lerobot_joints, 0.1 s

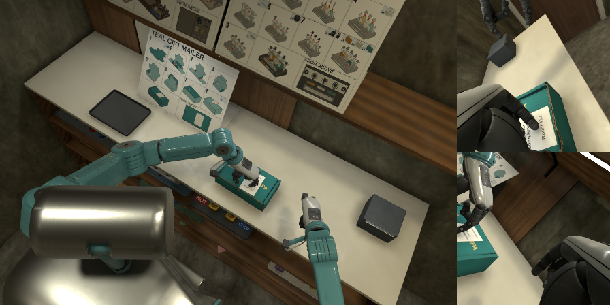R joints 27 55 -26 119 44 -48 18, 519 -241 952, 31 15 -94, 85 41 34, 40, tips 16 9 124, 16 84 125, 6 44 74. L joints 64 10 -62 72 63 -67 -20, 534 -23 880, -2 7 -100, -35 93 8, 20, tips 15 -22 124, 15 -71 125, 7 -44 74. Torso joints 313. Base. Camera 21 -229 1945, 47 25 -85, 54 -84 5
{"right_j1.pos": 26.7, "right_j2.pos": 55.5, "right_j3.pos": -26.2, "right_j4.pos": 119.1, "right_j5.pos": 44.5, "right_j6.pos": -47.7, "right_j7.pos": 18.3, "right_grip.pos": 42, "right_thumb_x.pos": 15.6, "right_thumb_y.pos": 8.9, "right_thumb_z.pos": 123.9, "right_index_x.pos": 15.5, "right_index_y.pos": 84.4, "right_index_z.pos": 125.1, "right_middle_x.pos": 6.2, "right_middle_y.pos": 43.7, "right_middle_z.pos": 74.2, "left_j1.pos": 64.3, "left_j2.pos": 10.0, "left_j3.pos": -61.7, "left_j4.pos": 72.1, "left_j5.pos": 63.0, "left_j6.pos": -66.9, "left_j7.pos": -19.7, "left_grip.pos": 21, "left_thumb_x.pos": 15.1, "left_thumb_y.pos": -22.1, "left_thumb_z.pos": 124.1, "left_index_x.pos": 15.2, "left_index_y.pos": -71.2, "left_index_z.pos": 125.5, "left_middle_x.pos": 6.5, "left_middle_y.pos": -43.8, "left_middle_z.pos": 74.0, "t1.pos": 313.3, "forward.pos": 0.0, "left.pos": 0.0, "turn_left.pos": 0.0}

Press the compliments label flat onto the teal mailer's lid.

{"right_j1.pos": 26.8, "right_j2.pos": 55.5, "right_j3.pos": -26.2, "right_j4.pos": 119.2, "right_j5.pos": 44.4, "right_j6.pos": -47.8, "right_j7.pos": 18.4, "right_grip.pos": 42, "right_thumb_x.pos": 15.6, "right_thumb_y.pos": 9.3, "right_thumb_z.pos": 123.9, "right_index_x.pos": 15.6, "right_index_y.pos": 85.3, "right_index_z.pos": 125.8, "right_middle_x.pos": 6.2, "right_middle_y.pos": 43.1, "right_middle_z.pos": 74.8, "left_j1.pos": 65.9, "left_j2.pos": 11.1, "left_j3.pos": -60.8, "left_j4.pos": 75.2, "left_j5.pos": 63.5, "left_j6.pos": -70.1, "left_j7.pos": -17.1, "left_grip.pos": 42, "left_thumb_x.pos": 15.1, "left_thumb_y.pos": -9.1, "left_thumb_z.pos": 124.1, "left_index_x.pos": 16.2, "left_index_y.pos": -92.2, "left_index_z.pos": 124.5, "left_middle_x.pos": 6.5, "left_middle_y.pos": -43.8, "left_middle_z.pos": 74.2, "t1.pos": 313.2, "forward.pos": 0.0, "left.pos": 0.1, "turn_left.pos": 0.0}
